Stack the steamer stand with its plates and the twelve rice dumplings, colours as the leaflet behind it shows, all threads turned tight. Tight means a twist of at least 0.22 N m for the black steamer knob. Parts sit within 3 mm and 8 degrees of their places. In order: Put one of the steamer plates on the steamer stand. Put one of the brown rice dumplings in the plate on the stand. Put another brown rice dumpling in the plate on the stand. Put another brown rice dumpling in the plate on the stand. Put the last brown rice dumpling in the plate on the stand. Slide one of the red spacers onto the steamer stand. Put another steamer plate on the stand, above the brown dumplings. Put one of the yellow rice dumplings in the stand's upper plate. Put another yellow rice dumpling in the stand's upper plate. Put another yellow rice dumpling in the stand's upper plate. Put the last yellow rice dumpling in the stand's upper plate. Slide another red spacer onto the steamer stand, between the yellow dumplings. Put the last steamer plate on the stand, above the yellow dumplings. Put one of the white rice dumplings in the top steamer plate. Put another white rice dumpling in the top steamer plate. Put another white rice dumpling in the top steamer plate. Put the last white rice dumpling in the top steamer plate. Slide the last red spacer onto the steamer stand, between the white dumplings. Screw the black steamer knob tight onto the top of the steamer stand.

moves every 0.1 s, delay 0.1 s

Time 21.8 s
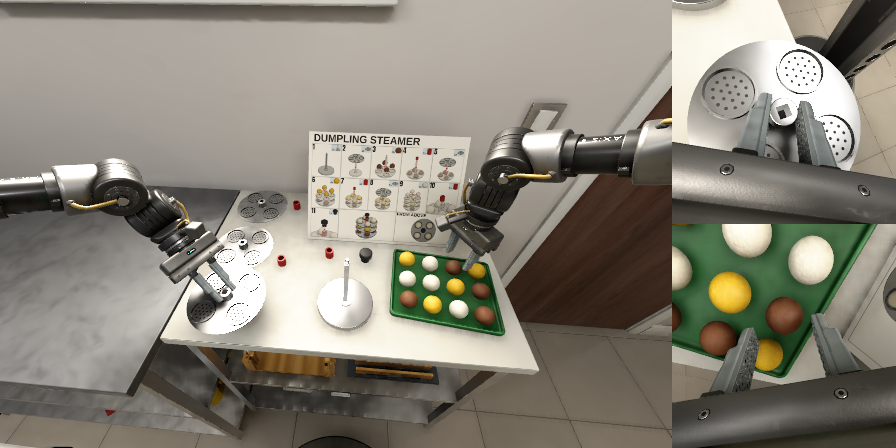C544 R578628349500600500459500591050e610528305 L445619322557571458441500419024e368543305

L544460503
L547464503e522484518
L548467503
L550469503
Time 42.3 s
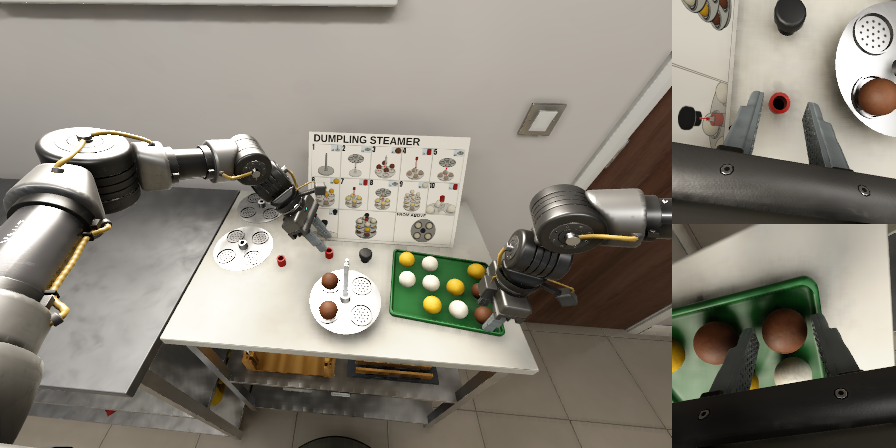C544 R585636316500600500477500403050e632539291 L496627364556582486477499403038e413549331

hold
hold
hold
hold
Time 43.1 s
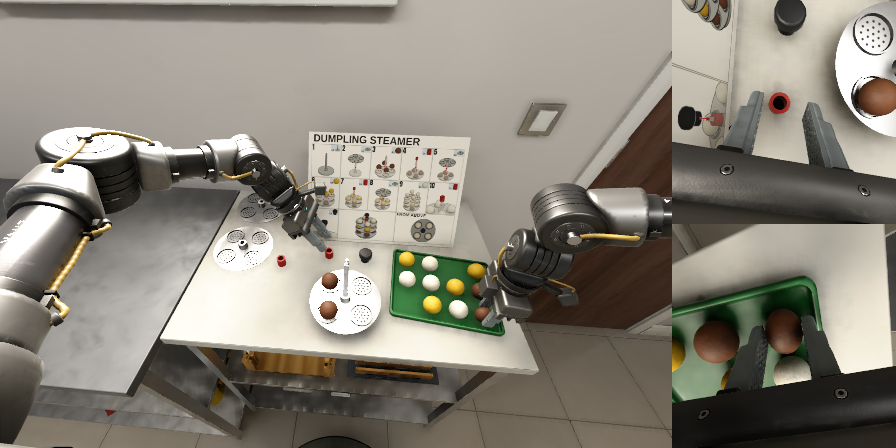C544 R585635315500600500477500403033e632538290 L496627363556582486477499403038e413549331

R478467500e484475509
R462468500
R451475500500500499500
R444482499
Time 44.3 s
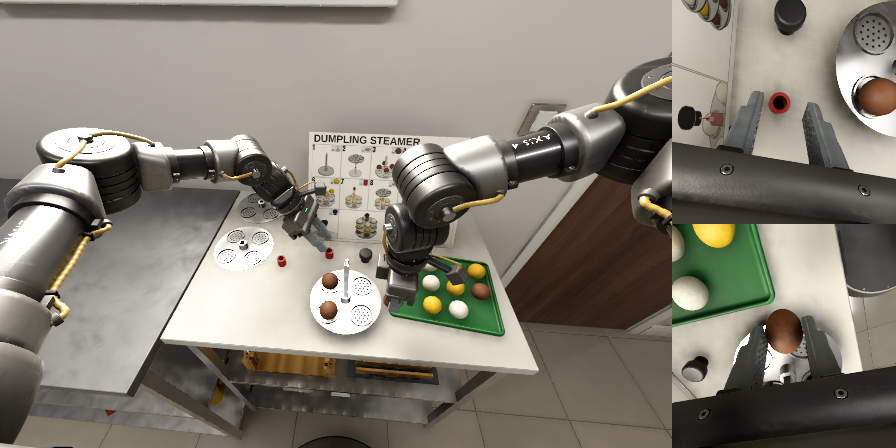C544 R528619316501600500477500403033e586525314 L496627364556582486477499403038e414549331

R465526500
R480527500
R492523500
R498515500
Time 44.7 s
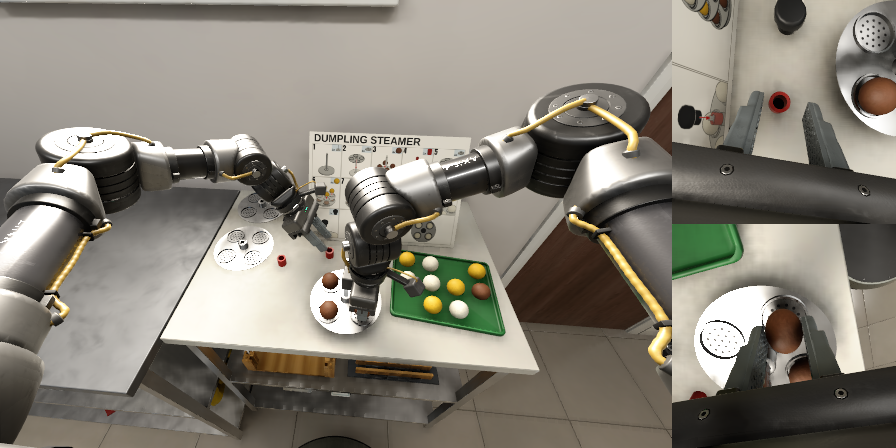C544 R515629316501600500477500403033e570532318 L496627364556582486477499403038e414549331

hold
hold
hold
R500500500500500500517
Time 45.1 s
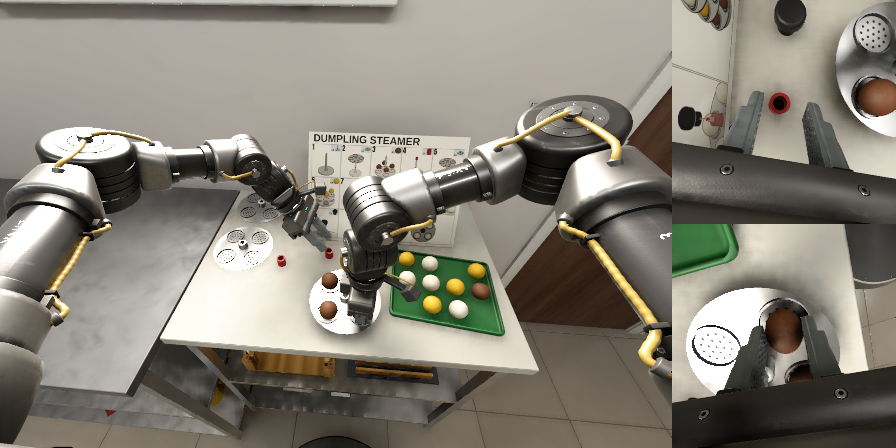C544 R515632316500600500477500403033e569535318 L496627364556582486477499403038e413549331

hold
hold
hold
R500498499
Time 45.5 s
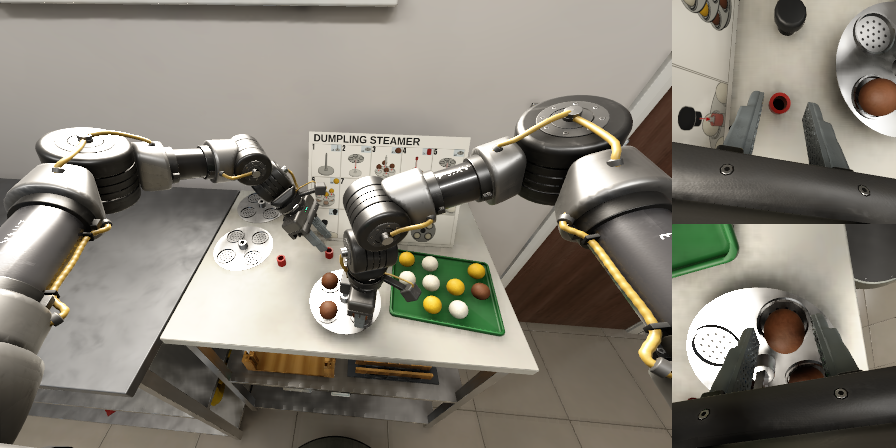C544 R515632316500600500477500403050e569535318 L496627364556582486477499403038e413549331

R501488500500499500500
R503476500500497500500
R512469503500494501500
R522470504500491500500
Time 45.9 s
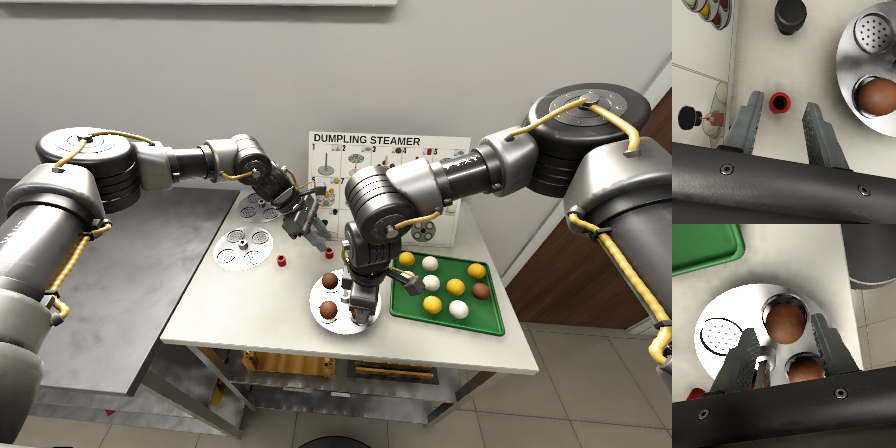C544 R516626316500600500480500402050e570532318 L496627363556582486477499403038e414549331

R538476508500487500500e538476490
R548483510500485500500
R556490512500484500500
R558495512500484500500
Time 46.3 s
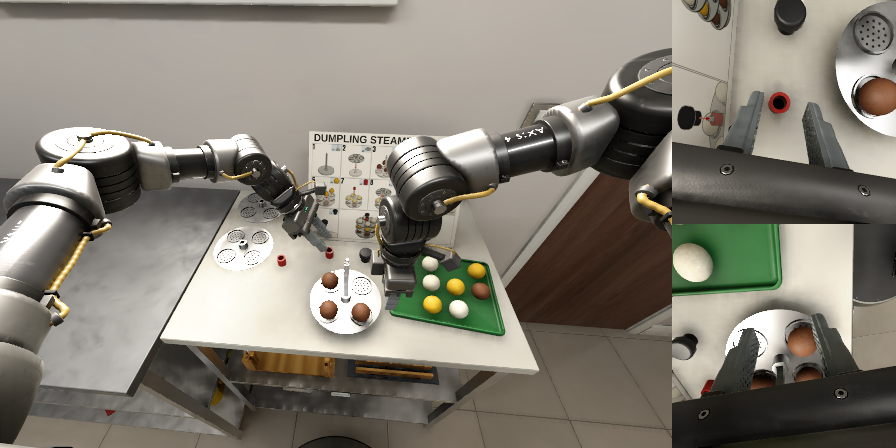C544 R531617319500600500497500400050e584523314 L496627364556582486477499403038e414549331

R558500512500484500500
R558503512500484500500e549500480
R559505513500484499500
R559506512500484499500
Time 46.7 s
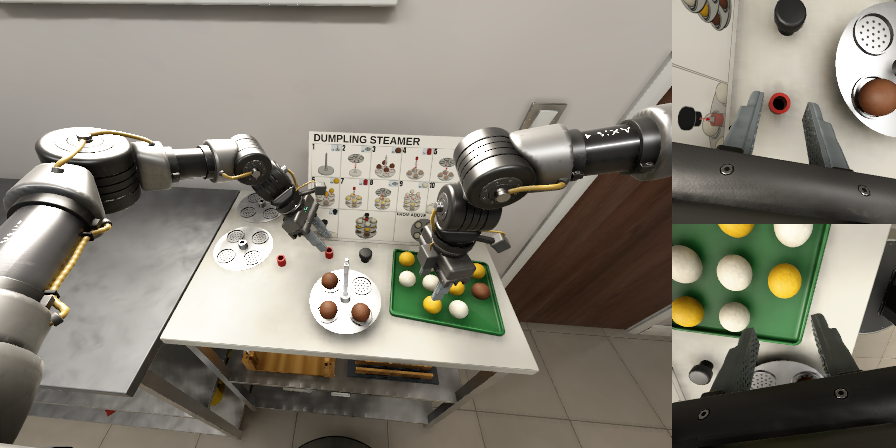C544 R554617324499600500519500402050e605523307 L496627364556582486477499403038e413549331

R558508512500484500500
R557510512500484500500
R553513511500485500500e528507481
R546516509500486499500
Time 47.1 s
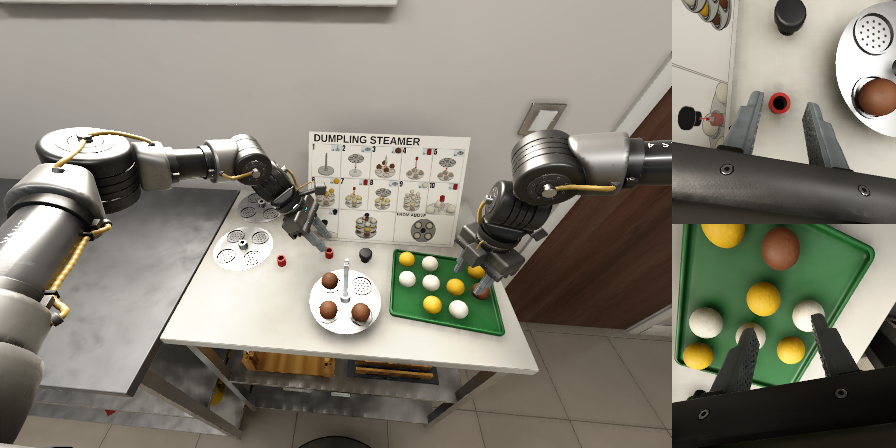C544 R577621328499600500540500408050e621525297 L496627364556582486477500403038e413549331

R533517507500489499500
R520517504500492500500
R508511502500496500500
R503505500
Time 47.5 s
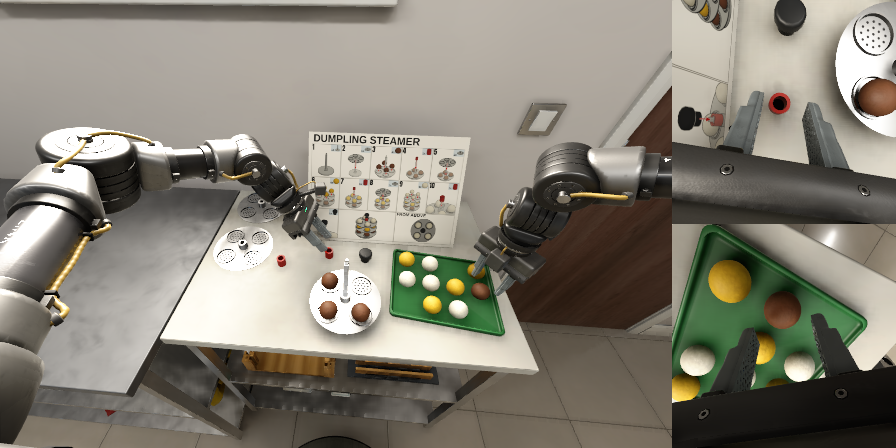C544 R589627331499600499552500415050e628529293 L496627364556582486477499403038e413549331

hold
hold
hold
R499510502501500499500
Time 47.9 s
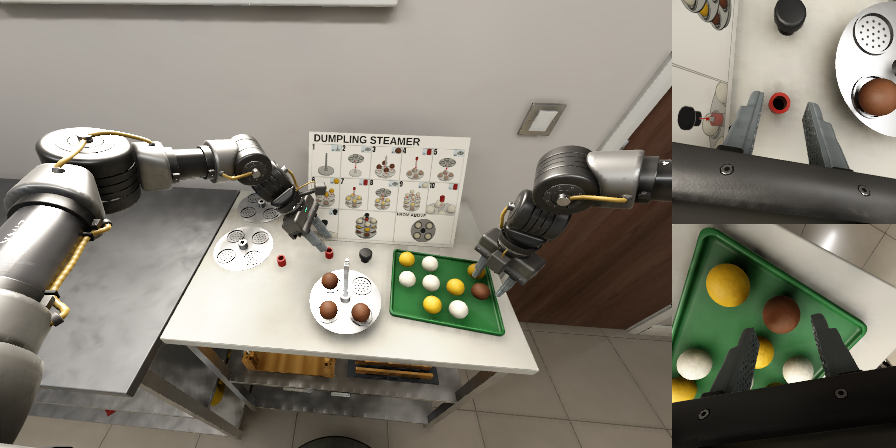C544 R589628331499600499553500415050e628530293 L496627364556582486477499403038e413549331

R499519503
R499523502
R500518501
R500511500
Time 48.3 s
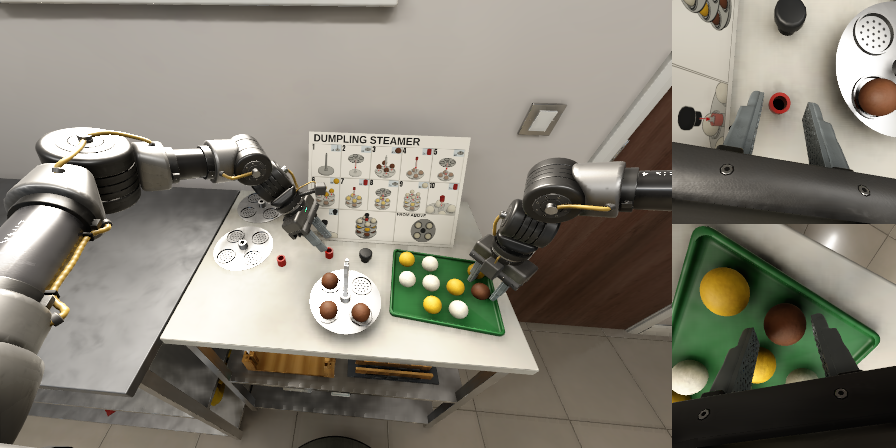C544 R589635331500600500553500415050e627534295 L496627363556582486477499403038e413549331

hold
R500500499
R500499499500500500481
hold
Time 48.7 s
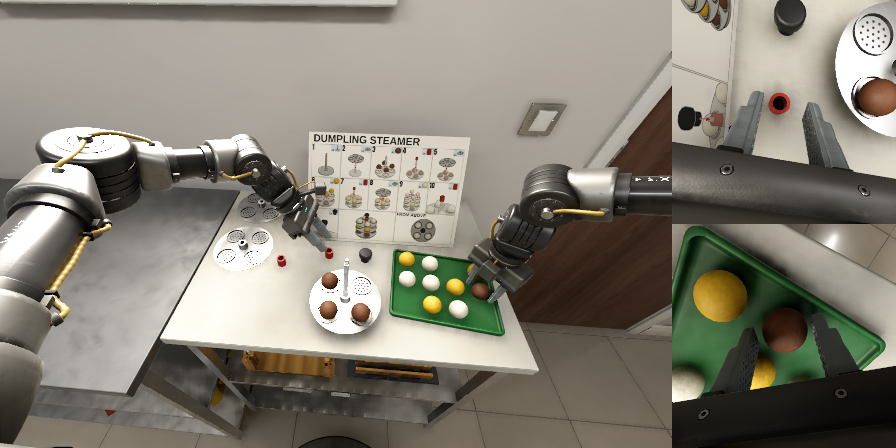C544 R589636331500600500553500415050e627535295 L496627364556582486477500403038e413549331

R500500500
hold
hold
hold
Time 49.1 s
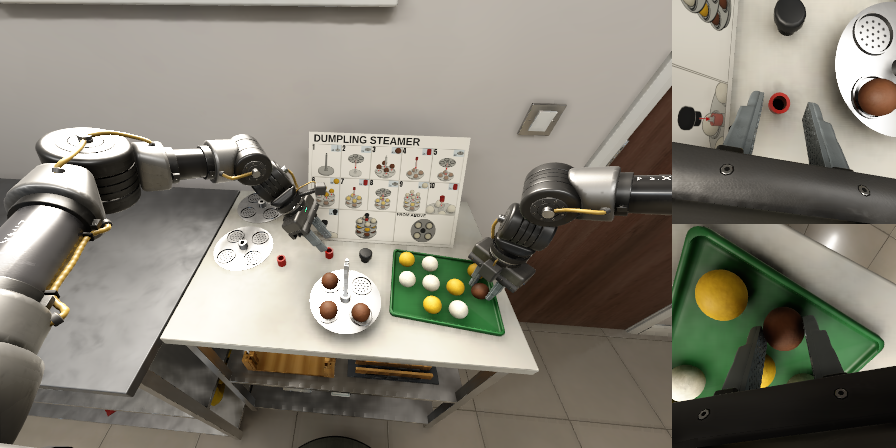C544 R589636332500600500553500415034e627535295 L496627364556582486477500403038e414549331

R500501500
R499492500500501500500
R497481500500502500500
R487471500500505500500
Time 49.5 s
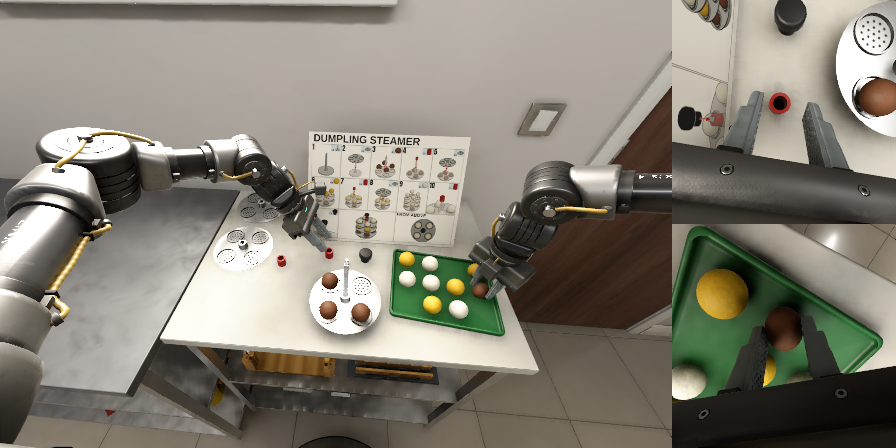C544 R588634331500600500552500414032e627535295 L496627363555582486477499403038e413549331

R476468500500507500500e488479505
R462472501500508500500e477481513
R454478502500509500500e469484518
R448484502500510500500
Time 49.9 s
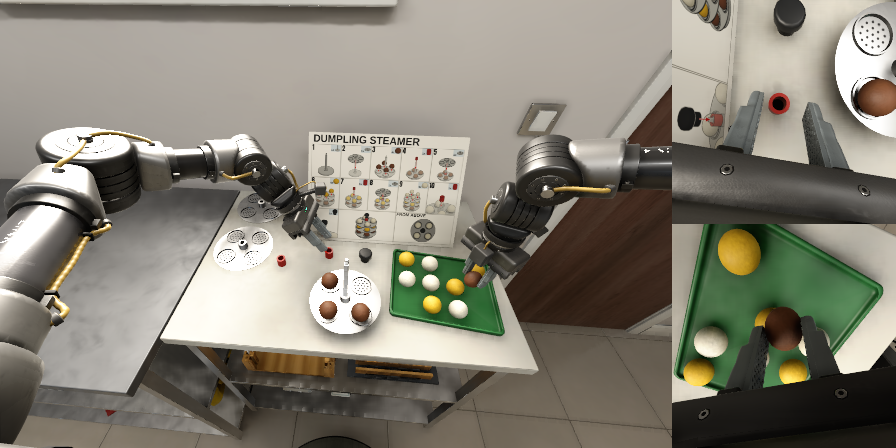C544 R578623332500600501544500410032e623527297 L496627364556582486477500403038e413549331

R446488502500510500500
R445492501500510500500
R445495501500509500500
R444497502500510500500e455498519
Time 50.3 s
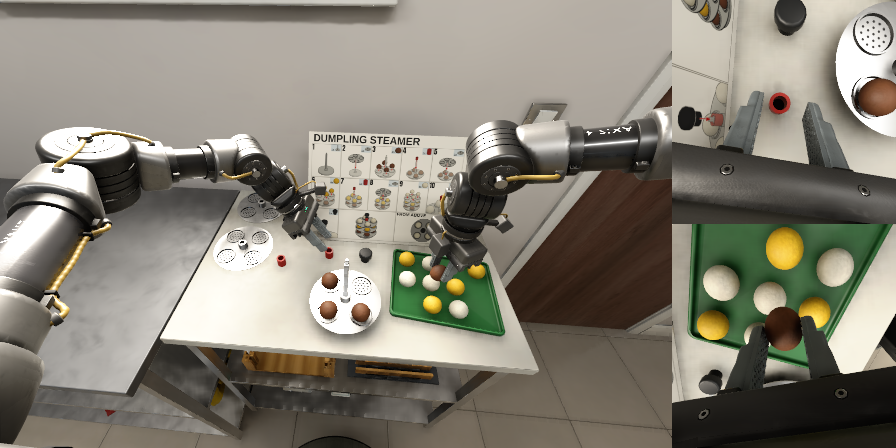C544 R557618333501600501531500405032e608524306 L496627364556582486477499403038e413549331

R444499502500510501500e453499517
R444501502500510501500
R445505501500509500500
R448511501500509500500
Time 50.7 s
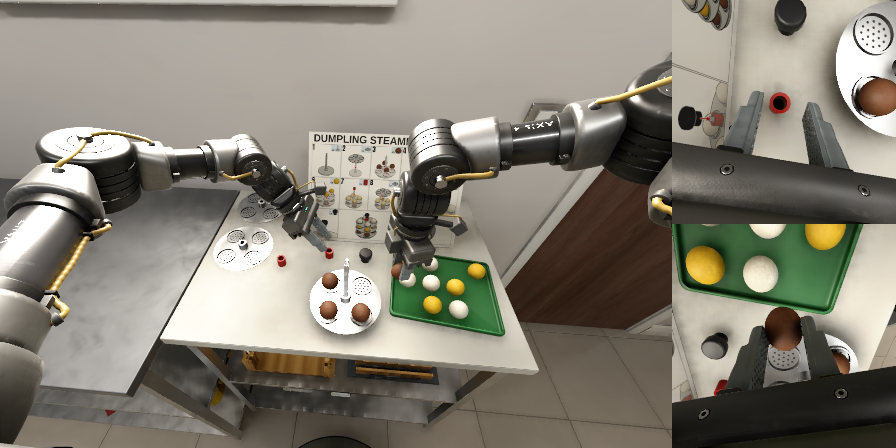C544 R535618334500600500518500402032e590524313 L496627364556582486477499403038e414549331

R454517501500509500500 L501502500
R466523501500508501500 L504511499
R478526501501506501500 L509521499501500500500
R491523501501504500500 L510524498
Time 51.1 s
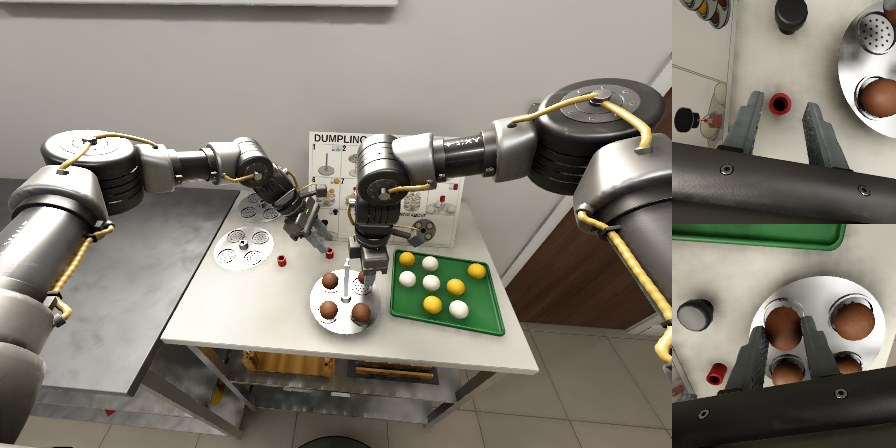C544 R519625335500600500506500400032e573531317 L497630363556582486477500403038e415550331

R497518500 L509521498
R500509500500501500500 L504512499
hold
hold
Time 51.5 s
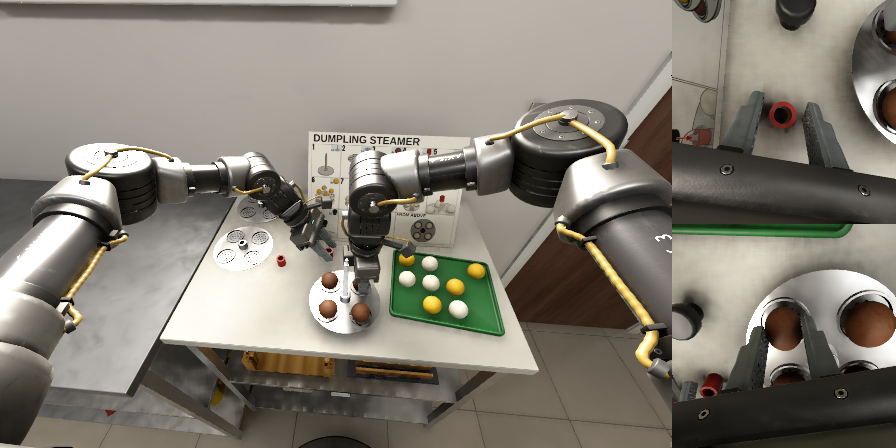C544 R517631335501600500503500400032e569537318 L500637363556582487477500403038e417555331

R499499499
R498498499
R498500499
hold
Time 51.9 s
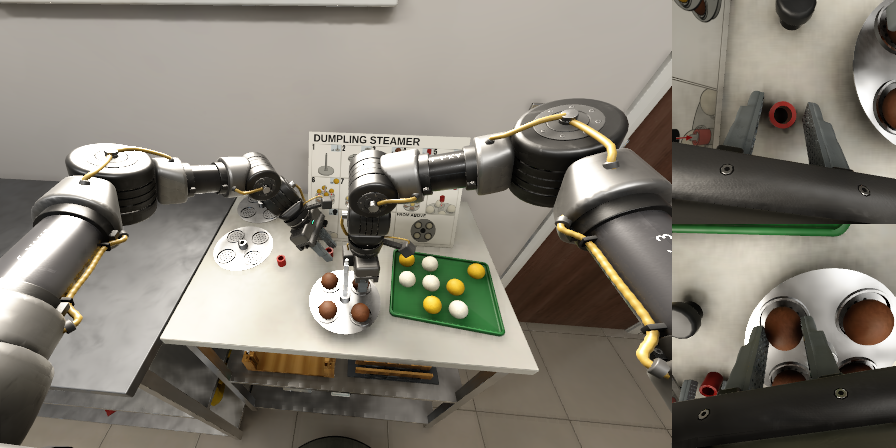C544 R516631335501600500503500400032e569536318 L500637363556582487477500403038e417555331

hold
hold
R500502500500500500518 L500500500500500499462
hold
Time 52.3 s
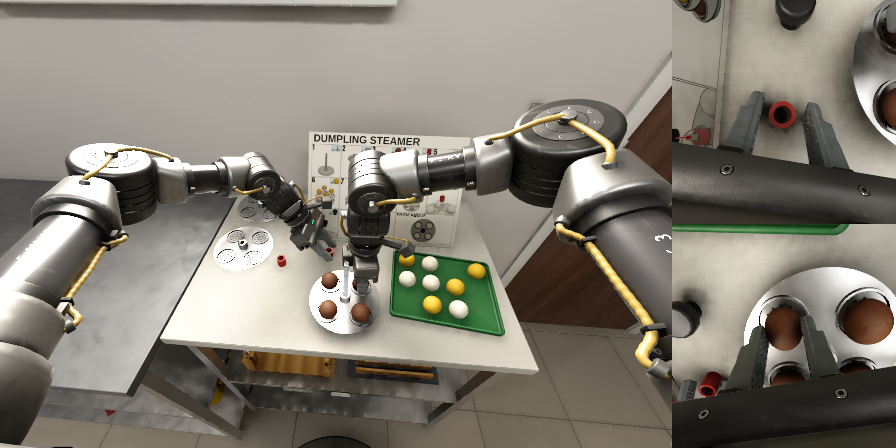C544 R516631335501600500503500400032e569537319 L500637363556582487477500403038e417555332

hold
hold
hold
hold
R500493500 L500494498
